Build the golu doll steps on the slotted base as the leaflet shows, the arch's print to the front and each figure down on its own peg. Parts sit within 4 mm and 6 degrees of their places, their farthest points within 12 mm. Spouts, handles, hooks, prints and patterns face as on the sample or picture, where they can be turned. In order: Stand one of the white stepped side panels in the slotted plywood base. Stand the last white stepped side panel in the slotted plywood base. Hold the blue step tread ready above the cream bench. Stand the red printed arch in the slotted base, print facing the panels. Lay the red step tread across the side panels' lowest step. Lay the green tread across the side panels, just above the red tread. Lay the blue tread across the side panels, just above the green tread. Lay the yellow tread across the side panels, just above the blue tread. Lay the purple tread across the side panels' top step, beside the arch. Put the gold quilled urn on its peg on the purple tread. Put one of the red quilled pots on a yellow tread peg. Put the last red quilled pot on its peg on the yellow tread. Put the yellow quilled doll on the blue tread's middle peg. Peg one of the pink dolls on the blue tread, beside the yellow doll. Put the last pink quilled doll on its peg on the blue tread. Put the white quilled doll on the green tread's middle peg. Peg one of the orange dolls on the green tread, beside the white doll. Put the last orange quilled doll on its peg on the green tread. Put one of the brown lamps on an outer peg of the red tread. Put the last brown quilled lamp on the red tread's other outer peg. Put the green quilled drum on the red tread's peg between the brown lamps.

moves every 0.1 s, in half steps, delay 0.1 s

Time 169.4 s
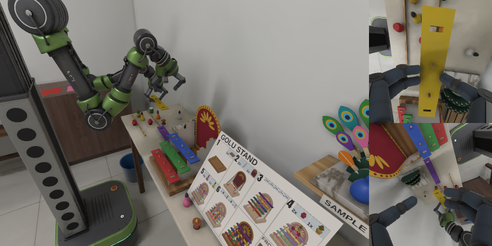C529 R479573454496594534401500488046t500468629i512531630m488531630e412589426 L453617524497600498587503549031t500524629i512476631m488476631e358589518

R498446499e500444500 L496446499e500444500
R498446499e498444499 L496446499e500444500
R496442499e500444500 L496442501e500444500
R496442501e500444500 L498442501e502444501
R496442501e502444501 L498442501e502444501
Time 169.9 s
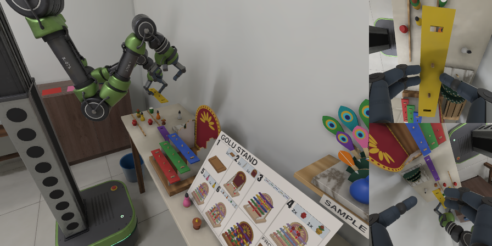C529 R479562454496594534401500488046t500468629i512531630m488531630e412577425 L453606523497600498587503549031t500524629i512476631m488476631e357577518

R498444501e500444500 L498444499e502444501
R498444501e500444500 L498444499e502444501
R498444499e500444500 L498444499e502444501
R496448499e496446499 L498450501e500444500
R496458499e488450499 L498458501e498448501
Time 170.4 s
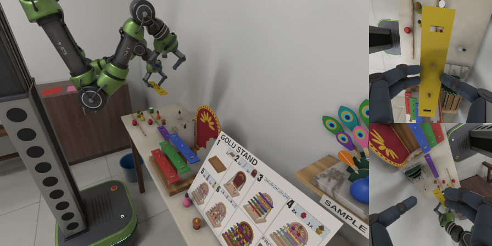C529 R479550454496594534401500488046t500468629i512531630m488531630e412566426 L453594523497600498587503549031t500524629i512476631m488476631e357566518

R496472501e488464499 L496474501e498462501
hold
hold
hold
hold
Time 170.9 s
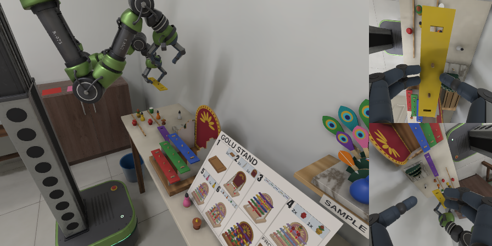C529 R479545454496594534401500488046t500468629i512531630m488531630e410559425 L453589523497600498587503549031t500524629i512476631m488476631e357559518

B501497500
L498496499 B503488500
B506475499
B509462499
B511452499
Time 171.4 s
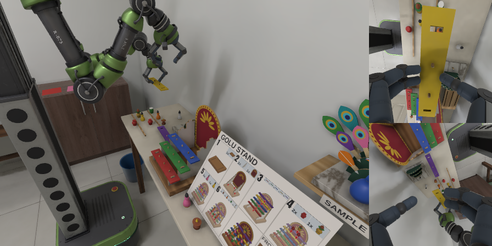C529 R481544452496594533401500489046t500468629i512531630m488531630e413559422 L455589521498600498587503548031t500524629i512476631m488476631e360559514

B512445498
B513444498
R496498499 B513446498
B511453499
B508462499
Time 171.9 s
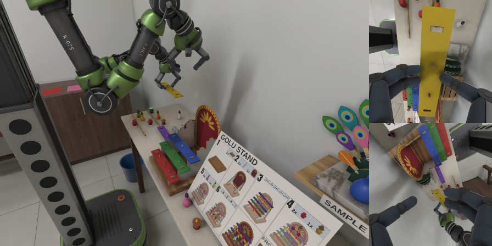C529 R502545428496594534401500489046t500468629i512531630m488531630e432559401 L477589498497600499588503548031t500524629i512476631m488476631e379559494

B506475499
B503488499
hold
hold
hold
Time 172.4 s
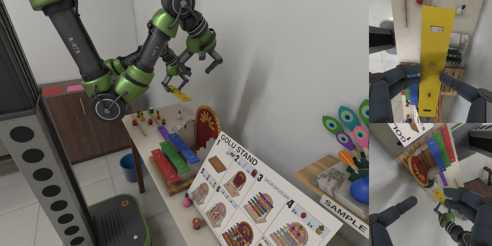C529 R509545419496594534401500489046t500468629i512531630m488531630e439559392 L484589489497600498588503548031t500524629i512476631m488476631e387559485

hold
hold
hold
hold
hold
